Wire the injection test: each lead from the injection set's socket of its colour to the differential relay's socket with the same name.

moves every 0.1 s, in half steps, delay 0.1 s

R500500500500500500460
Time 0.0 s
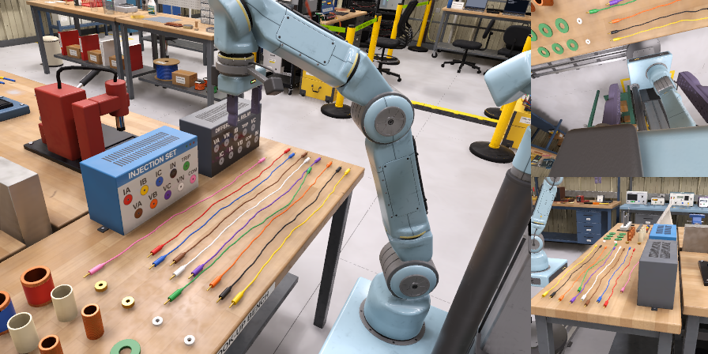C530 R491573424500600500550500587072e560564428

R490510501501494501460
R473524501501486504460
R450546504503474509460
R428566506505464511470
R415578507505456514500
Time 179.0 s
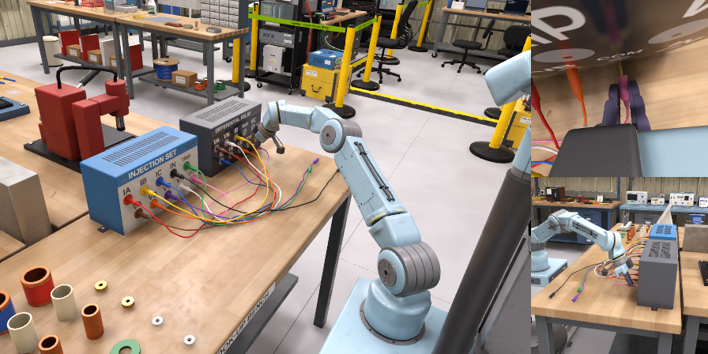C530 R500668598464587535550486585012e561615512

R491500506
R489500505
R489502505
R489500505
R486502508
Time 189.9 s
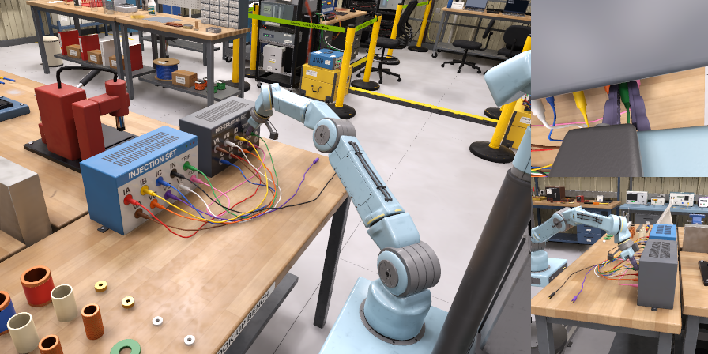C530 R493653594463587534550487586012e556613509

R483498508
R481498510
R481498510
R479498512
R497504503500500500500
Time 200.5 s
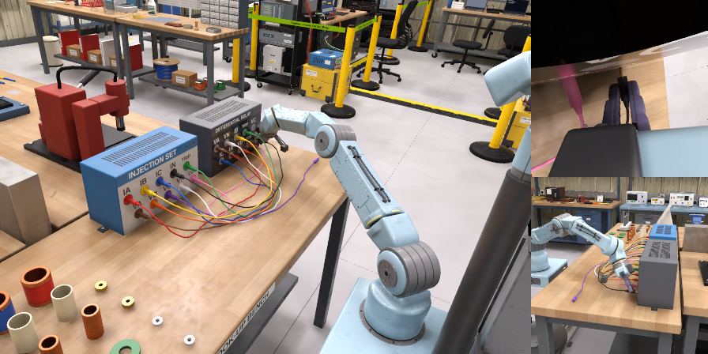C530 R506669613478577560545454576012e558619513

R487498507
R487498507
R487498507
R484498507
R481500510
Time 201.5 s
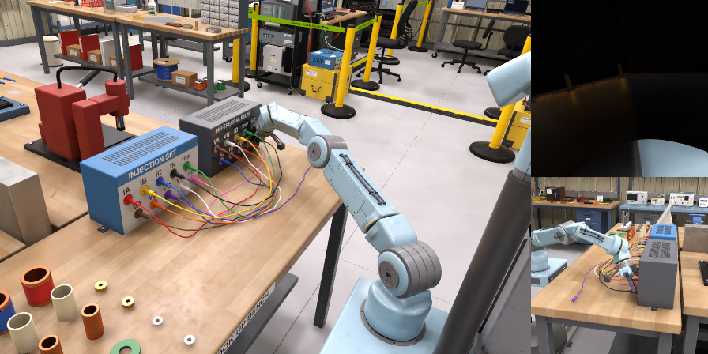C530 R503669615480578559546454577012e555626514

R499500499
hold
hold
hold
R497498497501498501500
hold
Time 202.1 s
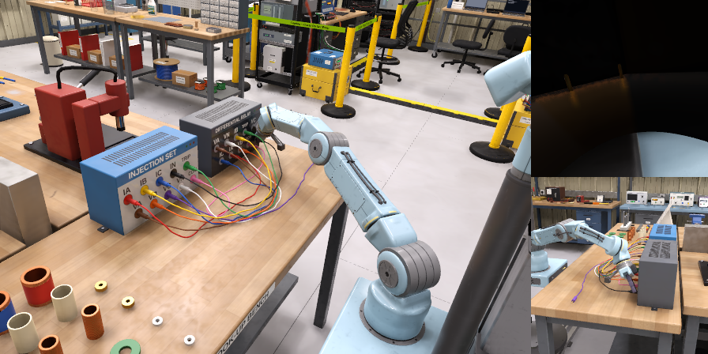C530 R503669615479577560545453576012e555624514

R500498497
hold
hold
R500500500500500500500
hold
hold
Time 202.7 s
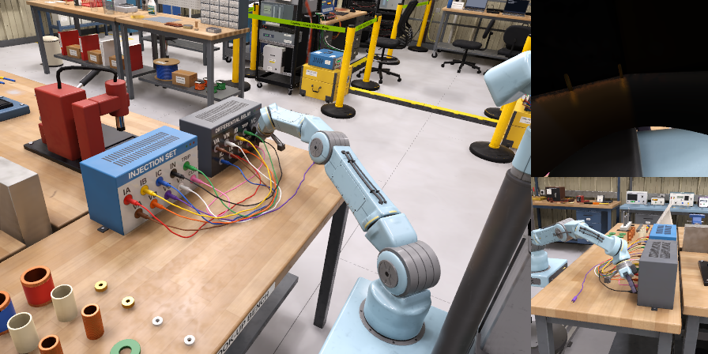C530 R503669615479577560545453576012e555624514

hold
R500500500500500500510
hold
hold
hold
R501498499
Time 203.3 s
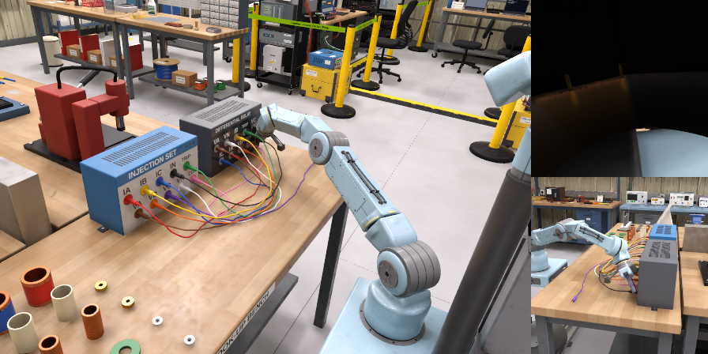C530 R503669615479577560545453576022e555624514

R509484494501504501500
R521468488500512503500
R543456481497526503500
R561452477494540506500
R561470474490548510500
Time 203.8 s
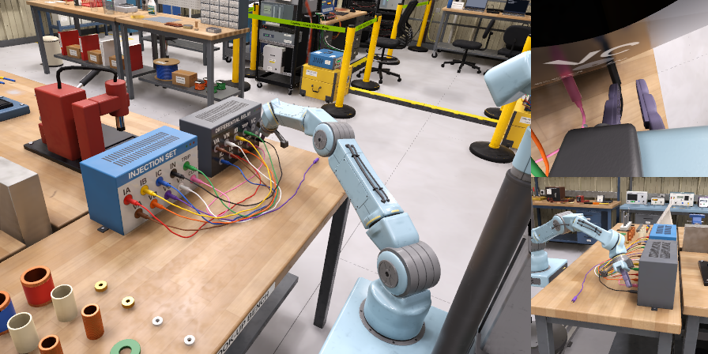C530 R512661611488578562560456567022e558612509

R560486478489550511500
R561496482488552514500
R558500482490552515500
R558500482491550517500
R557500484493550515500
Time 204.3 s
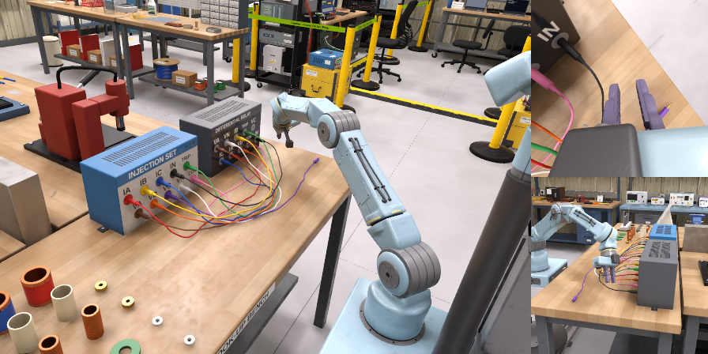C530 R528659606505583556590472534022e559604504

R560498484494550517500
R557502481497550517500
R561500482498552518500
R558500482500550517500
R560504484503550517500
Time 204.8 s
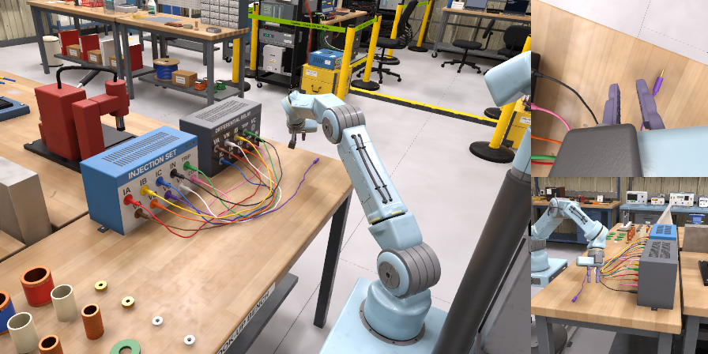C530 R544659601516586548599488489022e561598501

R561506482504550518500
R555524482504542516500
R551542484504534510500
R536548488503522506500
R520538495
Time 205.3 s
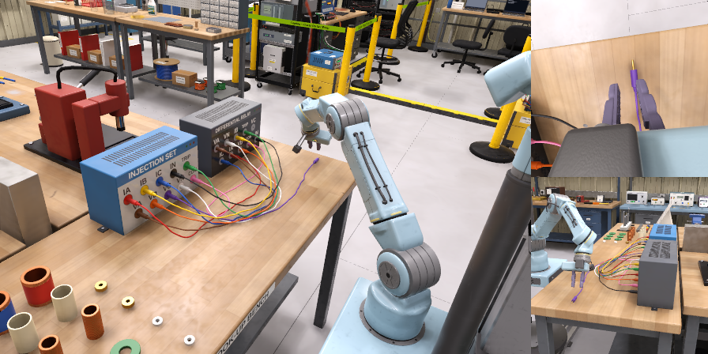C530 R558667597522587545589501454022e562595499

R509524497
R503514497
hold
hold
hold
R501514501500504500500
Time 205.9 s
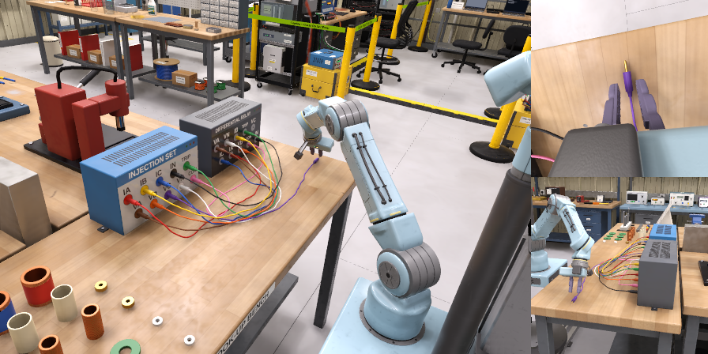C530 R559670597522587545589501454022e561596499

R503528500499506501500
R501534501
R501528501500502500500
R500522500
R500514500
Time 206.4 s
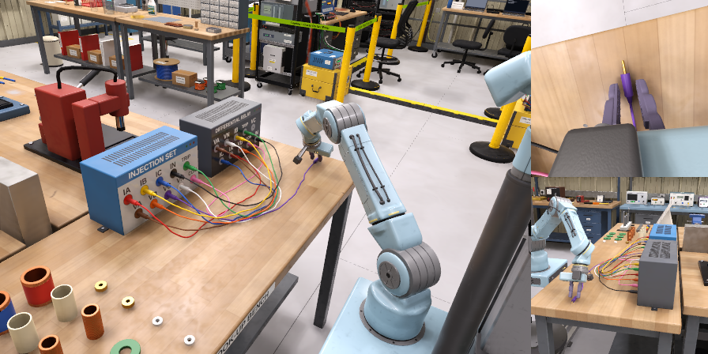C530 R559677597523587544587501451022e560599501

hold
hold
R500504500500500500478
hold
hold
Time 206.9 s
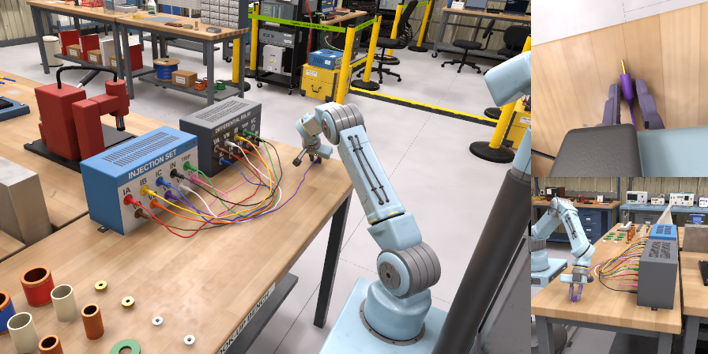C530 R560678597524587544587501451015e560600501

hold
hold
hold
hold
hold
R496482501500498500500
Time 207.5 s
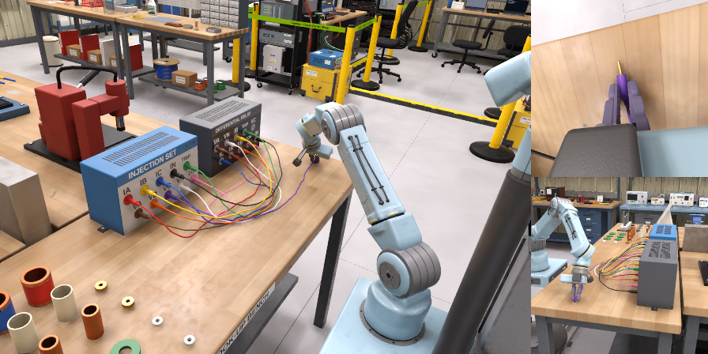C530 R560678597524587544587501451011e560600502

R490456501499492499500
R476424501497480494500e519472485
R460414502497466491500
R449432505497456489500
R446462505497450486500
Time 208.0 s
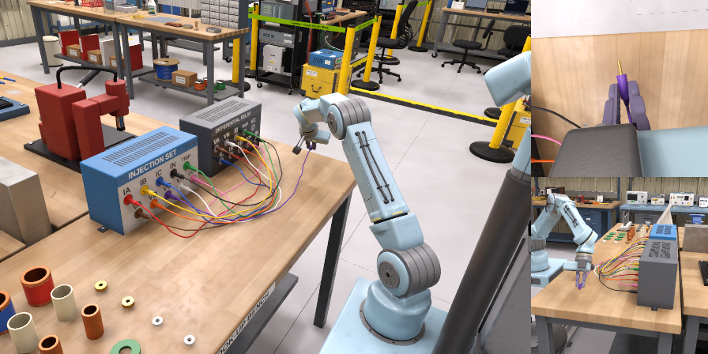C530 R551661597518586547596495473012e563594498

R443480505497446486500
R443482505500446486500
R443482505503446486500
R443486505503446486500
R445484503503448486500
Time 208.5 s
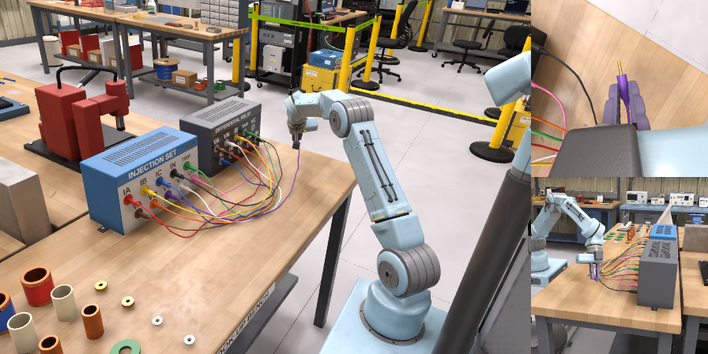C530 R536656598504585553595481523012e564593498

R445484503506448486500
R446484502507448487500
R448484504509448489500
R446486505510446490500
R445490506510448490500
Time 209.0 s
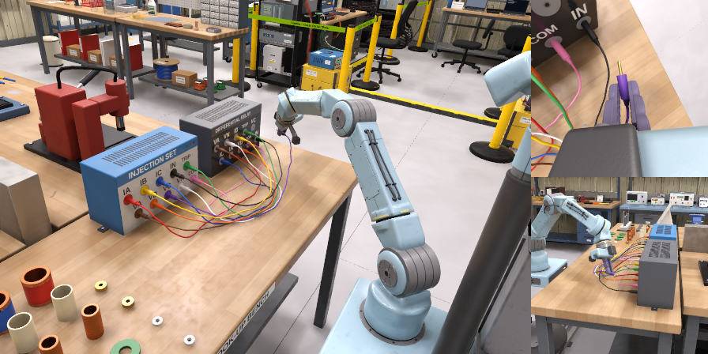C530 R521652599486581556570468564012e566595500

R443500513510452490500
R442510520509460494500
R452512522506476497500
R466508519503490500500
R476502512
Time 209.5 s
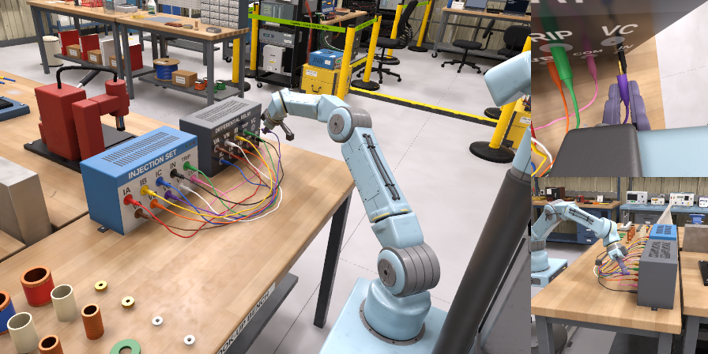C530 R507653604473579555546460579012e564604507

R490500507
hold
hold
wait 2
R497500500
R493500501500500497500
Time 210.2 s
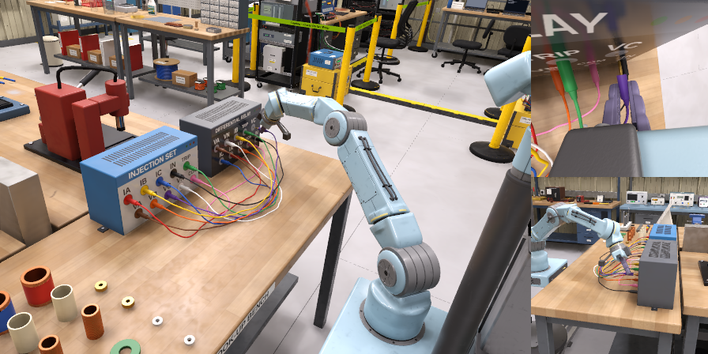C530 R506653604473579556547460579012e563606507

R490500504
R490500504
R491498506
R491500506
R489500505
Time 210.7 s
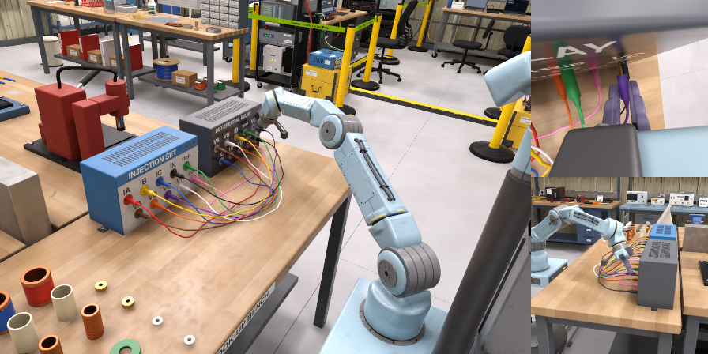C530 R504653605475579555546460579012e560609508

R487498507
R487498507
R484498507
R487498507
R487498507
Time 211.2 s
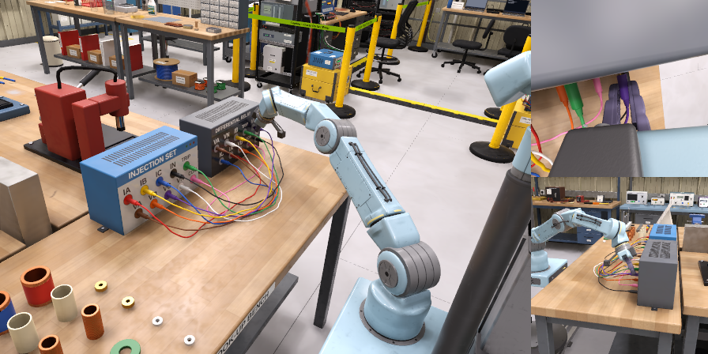C530 R501653607475580555546460579012e557614510

R484498507
R483498508
R481498510
R480498511
R476498512
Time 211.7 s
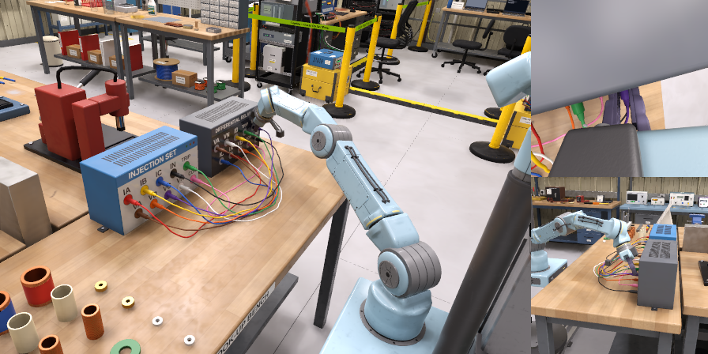C530 R500653608476581554547460579012e555619511

R497502503501498501500
R500500500503498503500
hold
R500500497
hold
